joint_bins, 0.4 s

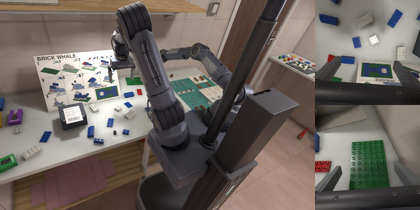R joints -2 80 0 39 30 55 86, 699 8 851, 14 70 -70, 98 -20 -1, 110. L joints -4 23 -3 98 -22 61 13, 462 240 1007, 0 0 -100, 0 100 0, 110. Torso joints 538. Base. Camera -347 538 1551, 64 -44 -63, -47 -87 13

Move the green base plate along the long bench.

127 133 128 120 128 129 131 255 128 128 128 128 128 128 128 255 128 128 128 128
